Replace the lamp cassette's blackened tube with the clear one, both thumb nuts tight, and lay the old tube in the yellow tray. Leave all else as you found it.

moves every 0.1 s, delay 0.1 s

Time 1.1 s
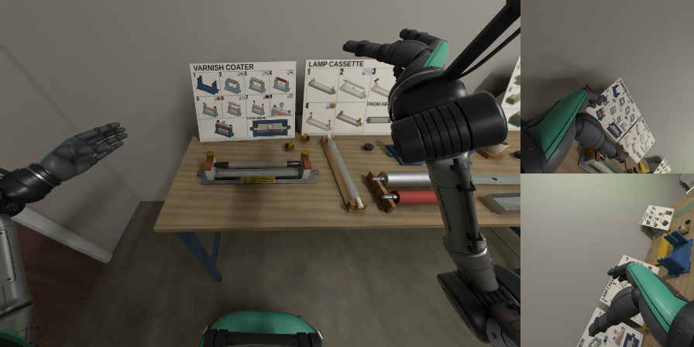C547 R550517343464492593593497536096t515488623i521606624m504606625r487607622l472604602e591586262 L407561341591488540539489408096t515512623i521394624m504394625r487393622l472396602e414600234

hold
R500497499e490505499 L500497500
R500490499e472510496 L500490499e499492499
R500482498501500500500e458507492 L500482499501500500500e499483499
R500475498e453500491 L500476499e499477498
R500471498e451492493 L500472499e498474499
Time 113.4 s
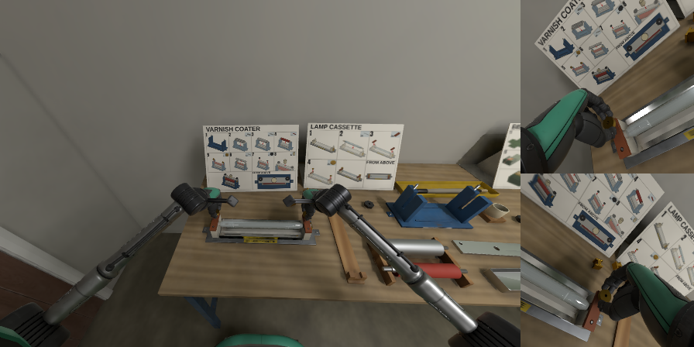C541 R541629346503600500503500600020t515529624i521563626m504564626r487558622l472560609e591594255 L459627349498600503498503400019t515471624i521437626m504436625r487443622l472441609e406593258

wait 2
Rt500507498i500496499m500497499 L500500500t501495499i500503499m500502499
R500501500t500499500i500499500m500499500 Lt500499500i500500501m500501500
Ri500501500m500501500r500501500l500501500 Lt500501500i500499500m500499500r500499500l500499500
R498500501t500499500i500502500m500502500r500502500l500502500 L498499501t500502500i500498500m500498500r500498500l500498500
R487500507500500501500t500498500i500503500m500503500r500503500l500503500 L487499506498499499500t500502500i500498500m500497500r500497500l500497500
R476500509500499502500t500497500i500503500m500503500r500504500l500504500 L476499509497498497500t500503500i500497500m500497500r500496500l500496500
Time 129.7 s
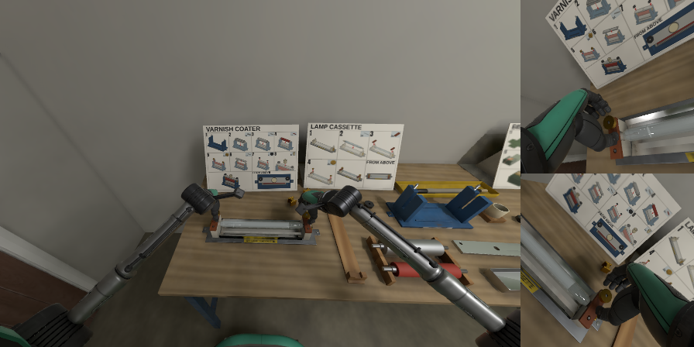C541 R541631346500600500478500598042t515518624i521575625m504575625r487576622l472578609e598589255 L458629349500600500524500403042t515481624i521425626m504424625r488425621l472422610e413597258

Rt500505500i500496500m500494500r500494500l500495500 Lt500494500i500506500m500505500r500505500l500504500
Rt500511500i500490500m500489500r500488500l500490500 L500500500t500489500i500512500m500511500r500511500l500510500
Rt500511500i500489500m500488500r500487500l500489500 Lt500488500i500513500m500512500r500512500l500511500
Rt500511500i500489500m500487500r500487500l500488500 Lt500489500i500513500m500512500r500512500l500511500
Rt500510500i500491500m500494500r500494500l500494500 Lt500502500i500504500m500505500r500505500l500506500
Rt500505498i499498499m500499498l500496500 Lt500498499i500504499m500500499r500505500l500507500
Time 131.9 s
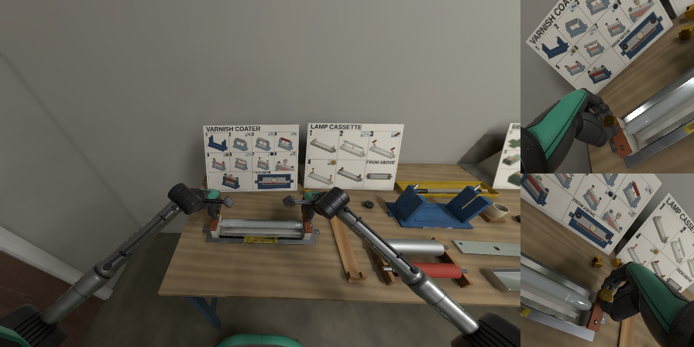C541 R541631346500600500516500599018t509531623i522563625m505564626r487558622l472559610e590595255 L458629349500600501486501401017t521469624i520436626m503439625r488443621l473441610e404592257

Rt513532486m500487494 Lt495468486
hold
Rt515532486
Rt512525491i498487496m500490496 Lt496476491i501517494m501507497
Rt504509498i499496499m500496499 L499499501t499492498i501506499m500503499
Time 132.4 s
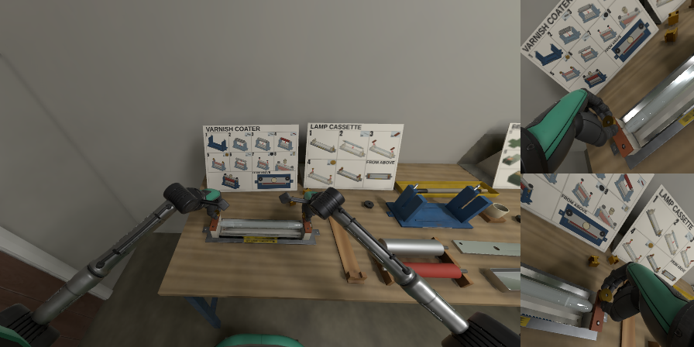C541 R541631346500600500520500598018t510530623i523563625m505564626r487558622l472559610e588596255 L458629349500600501481501402017t520469624i520437626m504437625r488443621l473441610e403591257

R501499501t499500500i500501500m500501500r500501500l500501500 Lt501501500i500499500m499500500r500499500l500499500
Rt499499500i500501500m500502500r500502500l500502500 L500498501t501501500i499498500m500499500r500498500l500498500
R501498500t500499500i500502500m500503500r500503500l500503500 Lt500501500i499498500m500498500r500497500l500497500
R500497500t500499499i500502500m500503500r500503500l500503500 L500497500t499501500i499497500m501497500r500497500l500497500
R500495500t501495500i500506500m500505500r500507500l500507500 L500494500t498505500i500495500m500494500r500493500l500493500
R499485500t504489500i499511500m500509499r500514500l500513500 L500485500t496511499i501491499m500489500r500486500l500487500
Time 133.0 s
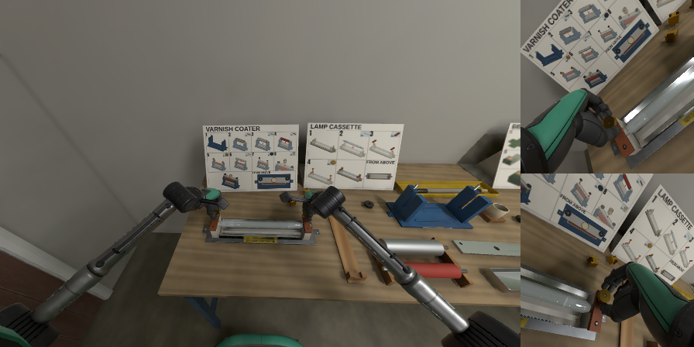C541 R541630346500600500521500598026t509526623i523566625m505568626r487562622l472563610e588595256 L458628349500600500481501402025t520473625i519432626m504433625r488439621l473437610e402591257

R500474499t505486500i499514500m499512499r500518500l500515500 L500475500t496514499i501488499m500486500r500482500l500486501
R502465496501499505500t504490500i499509500l500514500e510493502 L498466497499499495500t497510500i501491499m500491500r500485500l500486500
R504463493502498511500t503496500 L496463494499499489500t498505500r500492500l500491499
R506468491503496516500i499501500 L494468491499498484500i501498500
R506476490503496518500 L494476490499498482500
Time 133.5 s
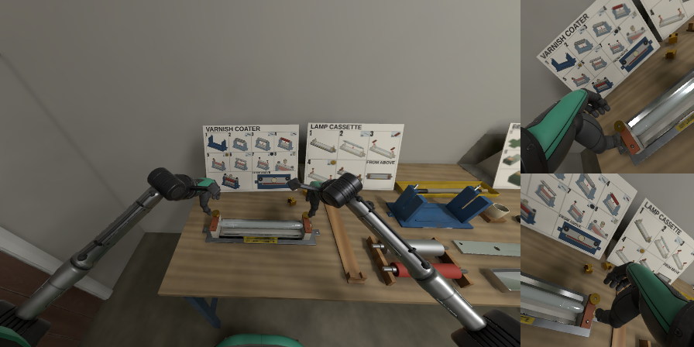C541 R542616344490599502519500598051t514514624i522579625m504580625r487580622l472581610e592593256 L458614348510599500482502402050t516486624i520421625m504421625r488420622l473419610e400589258

R506482489504496519500 L494482490499497481500
R506484489504496519500 L494484490499497481500
R507484490504496519500 L494484490499497480500t499499500
R507484491504496519500 L494484491500498480500
R507485490504496519500 L494485491500498481500
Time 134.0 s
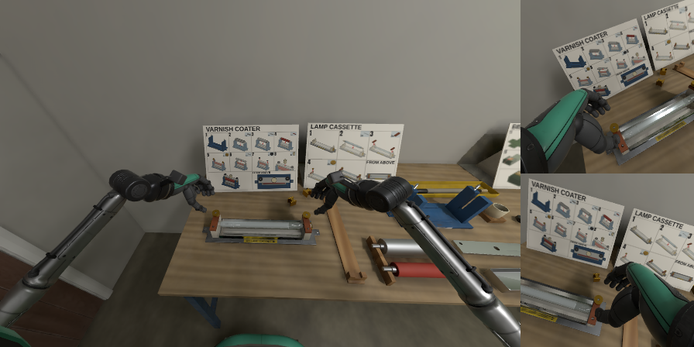C541 R544606339458591507512498599050t515514624i521579625m504580625r487580622l472581610e600591243 L456604343543590500488506401050t515486624i521420625m504421625r488420622l473418609e394587247

R506485490504496519500 L494486490499497481500
R506485490504496518500 L494486490499497481500
R506486491504496518500 L495486491499498482500
R505488492503496516500 L495487492500498484500
R505489494502497514500 L496489493500498486500
